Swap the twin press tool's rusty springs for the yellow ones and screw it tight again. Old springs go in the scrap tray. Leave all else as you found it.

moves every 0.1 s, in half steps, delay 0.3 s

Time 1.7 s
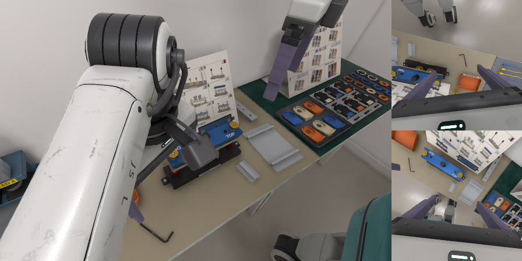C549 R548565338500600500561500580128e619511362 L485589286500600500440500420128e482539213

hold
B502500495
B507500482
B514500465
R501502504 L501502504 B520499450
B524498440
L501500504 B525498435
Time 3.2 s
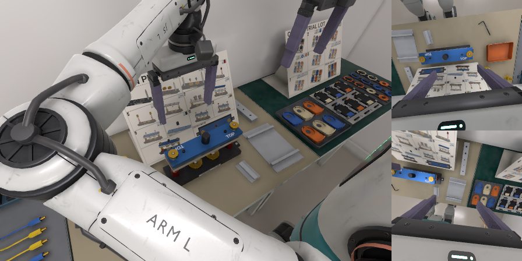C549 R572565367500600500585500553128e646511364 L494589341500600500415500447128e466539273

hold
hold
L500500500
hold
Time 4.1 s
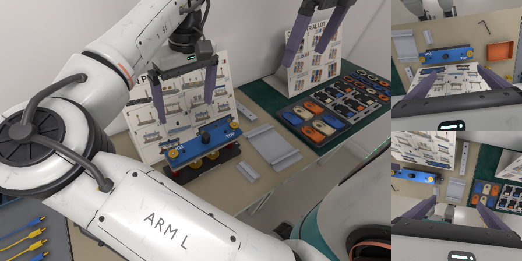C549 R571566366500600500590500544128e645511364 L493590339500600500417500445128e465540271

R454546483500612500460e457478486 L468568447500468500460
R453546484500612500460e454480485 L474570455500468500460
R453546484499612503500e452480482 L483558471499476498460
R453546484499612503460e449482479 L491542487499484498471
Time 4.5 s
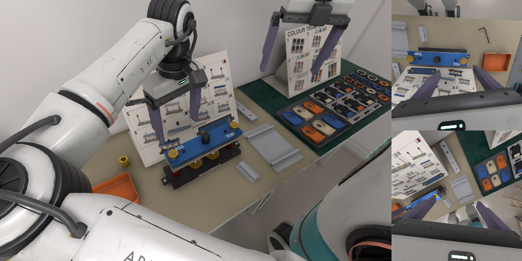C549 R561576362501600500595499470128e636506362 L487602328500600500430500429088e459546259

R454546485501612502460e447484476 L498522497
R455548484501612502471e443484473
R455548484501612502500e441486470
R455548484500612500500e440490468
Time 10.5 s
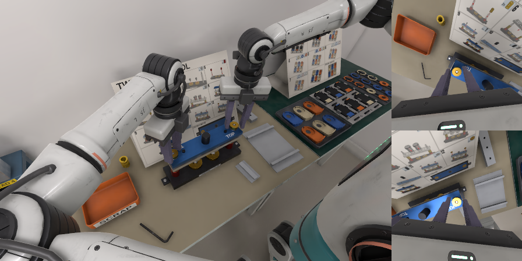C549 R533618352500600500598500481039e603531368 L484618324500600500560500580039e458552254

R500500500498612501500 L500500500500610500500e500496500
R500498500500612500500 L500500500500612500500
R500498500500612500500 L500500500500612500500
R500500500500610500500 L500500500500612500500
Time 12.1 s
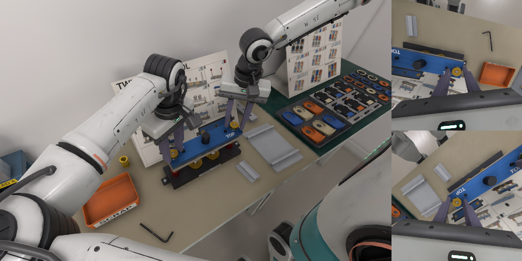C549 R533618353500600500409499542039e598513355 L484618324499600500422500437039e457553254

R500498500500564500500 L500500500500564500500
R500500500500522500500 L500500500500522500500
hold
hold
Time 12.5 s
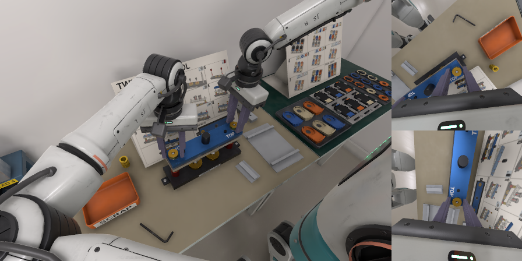C549 R533618353500600501459499591029e596510351 L484618324500600500400500503029e457553254

hold
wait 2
R502500499499454498500 L500500500500454500500
R502500499499406498500 L500500500500406500500
R502500499499388498500 L500498500500390500500e501494502
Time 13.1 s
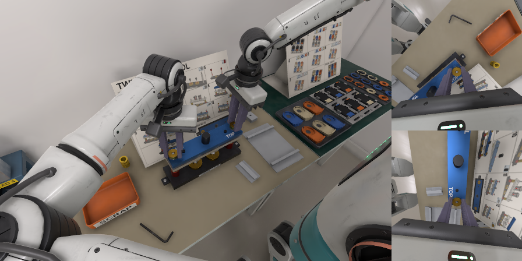C549 R533618353500600501459499591027e596510351 L484618324500600500400500503027e457553254

R502500499499388498500 L500498500500388500500
R502500499500390500500 L500498500500388500500
R502500499499390498500 L500498500500388500500
R502500499499388498500 L500498500500388500500
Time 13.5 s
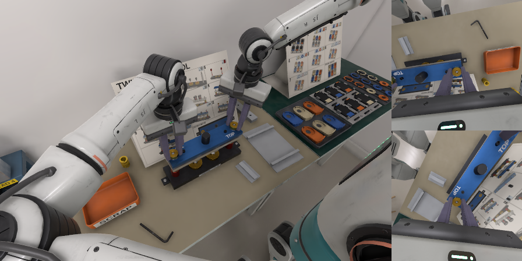C549 R533618353500600501407499537027e599515358 L484618324500600500426500433027e457553254

R502500499500388500500e508518512 L500500500500388500500e501494502
R502500499500388500500e508528516 L500500500500388500500
R502500499499388498500 L500500500500390500500
R502500499499388498500 L500500500500390500500
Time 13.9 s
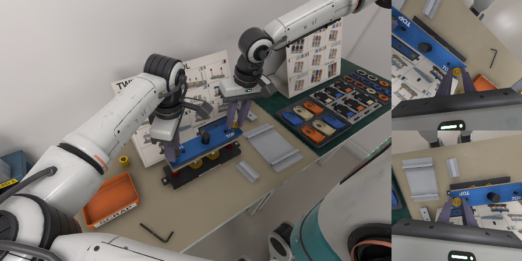C549 R532618353499600501416500446027e601520362 L484618324500600500512500401027e457553254

R502500499499390498500 L500500500500388500500
R502500499500390500500e503514508 L500500500500388500500e500494500
R502500499500388500500 L500498500500388500500
R502500499500388500500 L500498500500388500500
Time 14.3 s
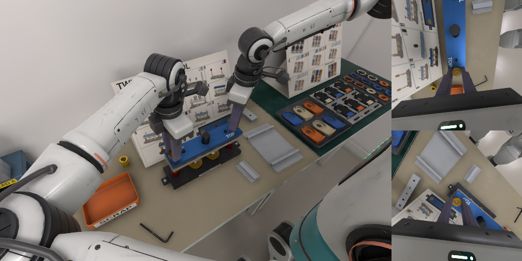C549 R532618353500600500474500403027e603527366 L484618324500600500576500434027e458553254

R502500499500388500500 L500498500500388500500
R502500499500388500500 L500498500500388500500
R502500499500390500500 L500498500500388500500
R502500499502390499500 L500500500500388500500e499492496
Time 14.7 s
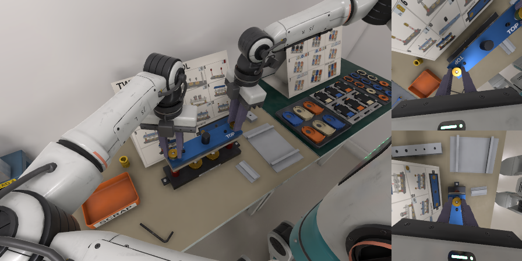C549 R532618353500600500556500417027e604531368 L484618324500600499599500513027e458552254

R502500499502388499500e499512503 L500500500500388500500
R502500499500388500500 L500500500500388500500
R502500499500388500500 L500500500500390500500
R502500499500388500500 L500500500500390500500
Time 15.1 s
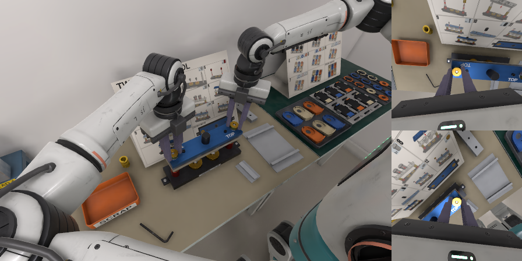C549 R533618353500600500599500486027e604535369 L484618324500600500556500583027e458551254

R502500499500388500500 L500500500500388500500
R502500499500388500500e498506501 L500500500500388500500
R502500499500396500512 L500500500500396500512
R502500499500436500500 L500500500500434500500
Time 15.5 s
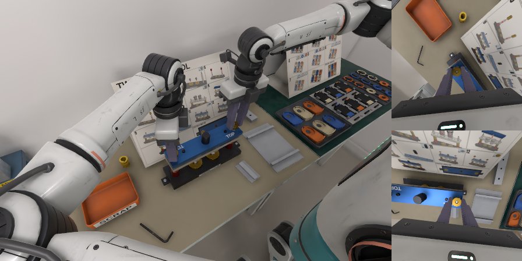C549 R533618353500600500576500565027e605539371 L484618324501600500475500597027e457551254

R502502499500478500500
hold
hold
hold
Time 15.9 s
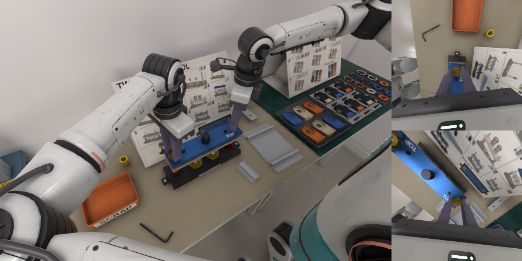C549 R533618352500600500535500594034e605540371 L484618324500600500431500573036e457551254

R500498500500508500500 L500500500500508500500
R500498500500548500500 L500498500500546500500
R500500500500590500500 L500498500500588500500
R498500501500608500500 L500500500500608500500
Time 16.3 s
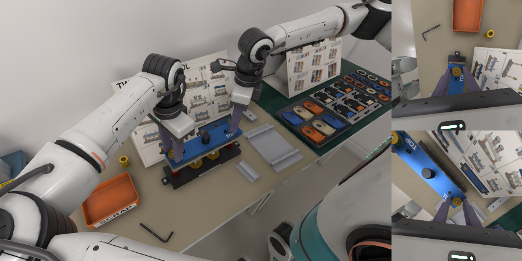C549 R533618352500600500537500593039e605540371 L484618324500600500433500574039e457551253

R500500500500610500500 L500500500500612500500e500496500
R500500500500612500500 L500500500500612500500
R499500498500612500500e495482493 L501500502501612502500
R500500500500612500500 L500500500500612500500
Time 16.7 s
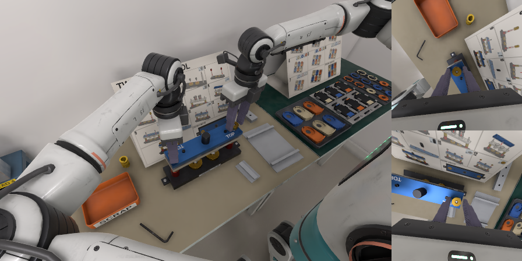C549 R533618353500600500591500543039e605538370 L484618324501600500501500600039e457552254

R500500500498610501500 L500500500500612500500
R500500500498610501500e498482494 L500500500502610499500
R500500500500612500500 L502500499500610500500
R500498500500612500500 L500500500500612500500e500496500
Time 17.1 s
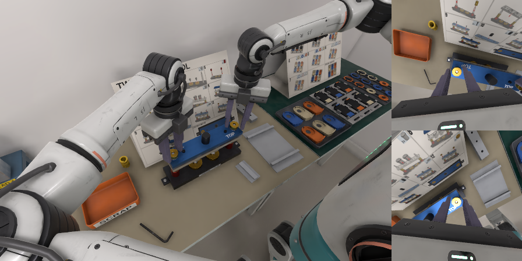C549 R533618352500600500592500461039e604535369 L484618324500600500576500565039e458552254

R500500500500612500500 L500500500500612500500
R500500500500612500500 L500500500500612500500
R499500498500610500500e498478489 L500502500500612500500
R500500500500610500500 L500500500500612500500
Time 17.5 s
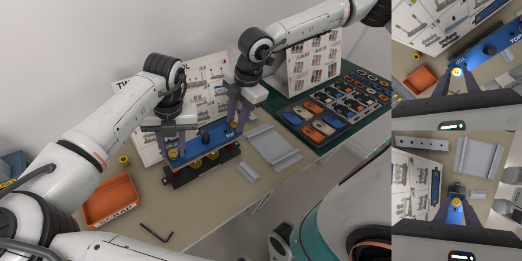C549 R533618352500600500531500405039e603530368 L484618324500600500599500487039e458552254

R500500500500612500500 L500500500500610500500
R500500500500612500500 L500500500500610500500e500498500
R500500500500610500500 L500500500500612500500
R500500500500610500500e494470480 L500498500500612500500
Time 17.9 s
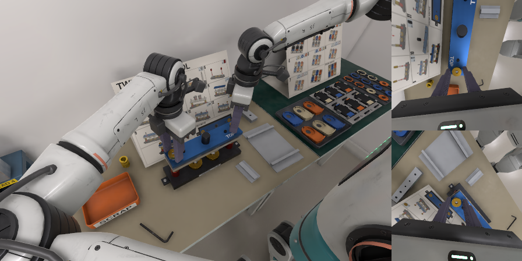C549 R533618352500600500449500414039e603526365 L484618324500600500556500417039e457553254

R500500500500612500500 L500500500500612500500
R500498500500612500500 L498500501500612500500
R500498500500612500500 L500500500498610501500e500492500
R500500500500610500500 L500500500498610501500
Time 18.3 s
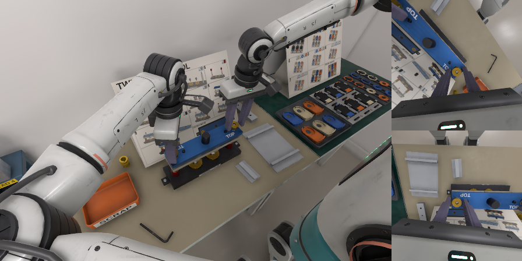C549 R533618352500600500402500480039e601520361 L484618324500600500475500403039e457553254

R500500500500610500500 L500500500500612500500
R500500500500612500500 L500502500500612500500
R500500500500604500461 L500500500500604500461
R500500500500564500500 L500498500500564500500
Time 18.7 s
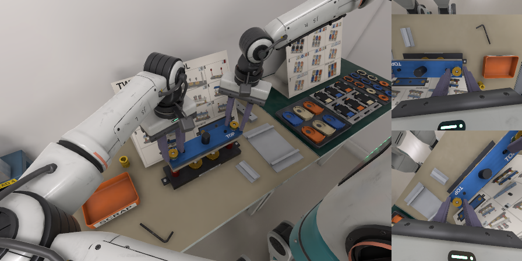C549 R533618352500600500420500560039e599514356 L484618324500600500411500455039e458553254

R500500500500522500500 L500500500500522500500
hold
hold
L500500500
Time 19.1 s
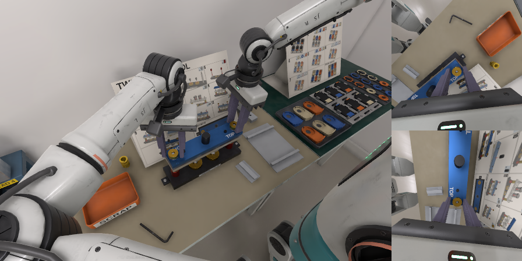C549 R533618352500600500459499591039e597511352 L484618324500600500400500503033e457553254

hold
hold
hold
hold
hold
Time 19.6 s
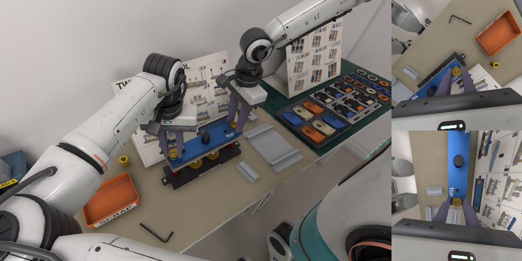C549 R533618353500600501459499591028e597511352 L484618324500600500400500503027e457553254

hold
R501500497499454498500 L500500500500454500500
R501500497499406498500 L500500500500406500500
R501500497500388500500e506518520 L500500500500390500500e500494500
R501500497500388500500e512524525 L500500500500390500500
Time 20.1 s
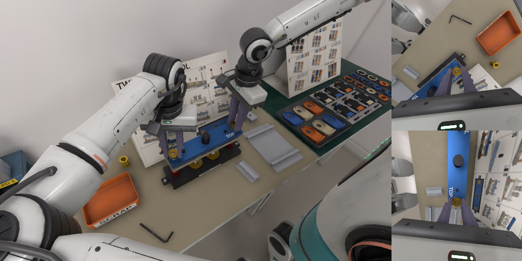C549 R533618353500600501455499589027e597512354 L484618324500600500400500498027e457554254

R501500497500388500500 L500500500500388500500
R501500497499386498500 L500500500500388500500
R501500497499386498500 L500500500500388500500
R501500497500386500500 L500500500500388500500
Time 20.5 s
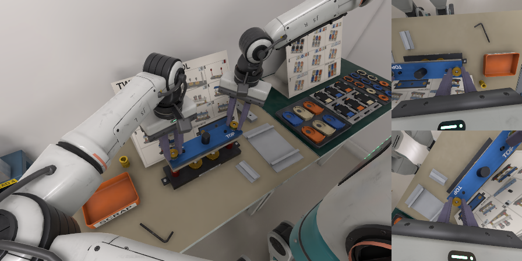C549 R533618353500600501404499528027e600517359 L484618324500600500433500426027e457553254

R501500497500386500500 L500500500500388500500e501492502
R501500497499388498500 L500500500500388500500
R503500498499388498500 L500500500500388500500
R503500498499386498500e505520511 L500500500500388500500
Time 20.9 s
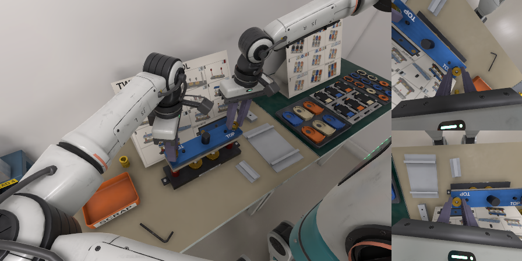C549 R532618353499600501416500446027e602524364 L484618324500600500512500401027e457553254

R503500498499386498500 L500500500500390500500
R503500498500388500500 L500500500500390500500
R503500498500388500500 L500500500500388500500
R502500499502386499500 L500500500500388500500e501494502
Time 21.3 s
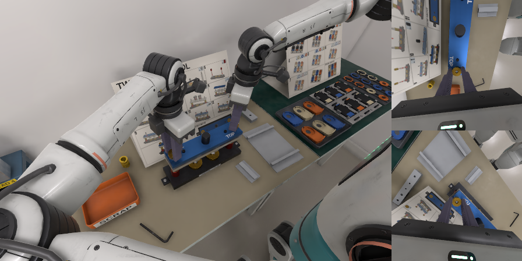C549 R532618353500600500484500401027e603528367 L484618324500600500582500443027e457552254

R502500499502386499500 L500500500500388500500
R502500499500386500500e501514504 L500500500500388500500
R502500499500388500500 L500500500500388500500
R502500499502388499500 L500500500500388500500
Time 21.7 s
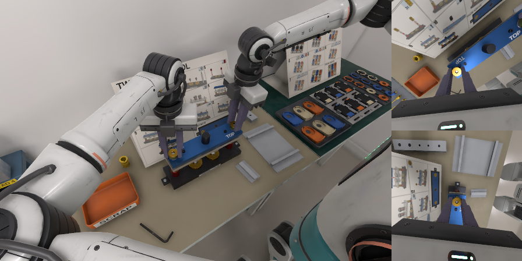C549 R532618352500600500563500423027e604533369 L484618324500600500597500523027e458552254

R502500499500386500500 L500500500500388500500
R502500499500386500500 L500500500500388500500e501490502
R502500499500388500500 L500500500500388500500
R502500499500388500500e499510503 L500500500500388500500
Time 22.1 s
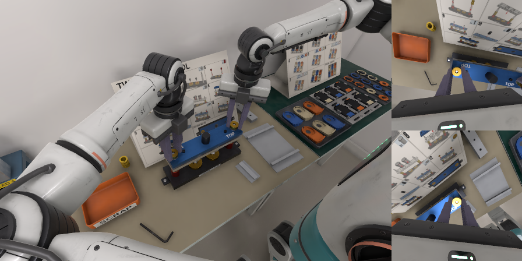C549 R532618352500600500600500496027e605537370 L484618324500600500547500588027e457552254

R502500499500388500500 L500500500500390500500
R502500499500396500512 L500500500500396500512
R502500499500436500500 L500500500500434500500
R502500499500478500500
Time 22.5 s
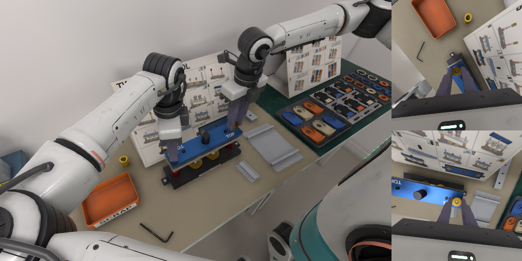C549 R533618352500600500569500573027e605539371 L484618324500600500465500594027e458551254

hold
L500500500500500500500
hold
R498500501500508500500 L500500500500508500500
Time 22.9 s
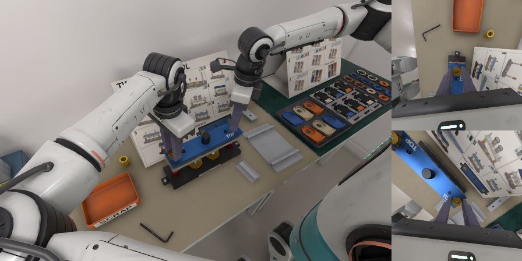C549 R533618352500600500535500594039e605541371 L484618324500600500431500573039e458551254

R498500501500546500500 L500500500500548500500
R500500500500588500500e498488497 L500500500500590500500
R500500500500608500500 L500500500500608500500
R500498500500612500500 L500500500500610500500
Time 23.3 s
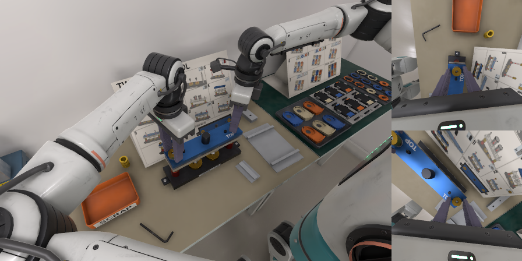C549 R533618352500600500542500591039e605540371 L484618324500600500437500577039e457551254

R500500500500612500500e499484496 L500500500500612500500
R500500500500612500500 L500500500500612500500
R500498500500612500500 L500500500500612500500e500498500
R500500500500612500500 L500500500500612500500
